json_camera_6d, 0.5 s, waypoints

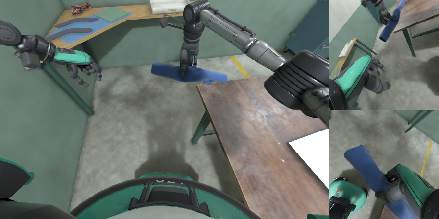R 82 -160 551, -4 93 37, 8 -37 93, 27, tips 20 18 125, 19 63 127, 4 58 127, -13 55 122, -28 52 109. L -275 -110 473, 1 56 83, -76 54 -36, 20, tips 15 -22 124, 16 -72 125, 6 -43 74, -10 -41 66, -21 -39 60. Base. Head 4 52. Camera 526, -1 -55 -84
{"right": {"position": [0.082, -0.160, 0.551], "rotation": [-0.996, -0.068, 0.056, 0.077, -0.371, 0.926], "gripper": 0.027, "thumb": [0.020, 0.018, 0.125], "index": [0.019, 0.063, 0.127], "middle": [0.004, 0.058, 0.127], "ring": [-0.013, 0.055, 0.122], "little": [-0.028, 0.052, 0.109]}, "left": {"position": [-0.275, -0.110, 0.473], "rotation": [0.649, 0.628, -0.430, -0.761, 0.542, -0.357], "gripper": 0.020, "thumb": [0.015, -0.022, 0.124], "index": [0.016, -0.072, 0.125], "middle": [0.006, -0.043, 0.074], "ring": [-0.010, -0.041, 0.066], "little": [-0.021, -0.039, 0.060]}, "base": [0.000, 0.000, 0.000], "head": [0.064, 0.904]}

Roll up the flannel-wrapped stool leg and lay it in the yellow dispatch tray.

{"right": {"position": [0.082, -0.160, 0.550], "rotation": [-0.996, -0.068, 0.055, 0.076, -0.372, 0.925], "gripper": 0.014, "thumb": [0.018, 0.053, 0.115], "index": [0.020, 0.041, 0.119], "middle": [0.005, 0.046, 0.121], "ring": [-0.012, 0.051, 0.120], "little": [-0.028, 0.052, 0.109]}, "left": {"position": [-0.275, -0.109, 0.472], "rotation": [0.649, 0.628, -0.429, -0.761, 0.543, -0.356], "gripper": 0.020, "thumb": [0.015, -0.022, 0.124], "index": [0.015, -0.071, 0.125], "middle": [0.006, -0.044, 0.074], "ring": [-0.010, -0.041, 0.066], "little": [-0.021, -0.040, 0.058]}, "base": [0.038, 0.010, 0.020], "head": [0.064, 0.903]}
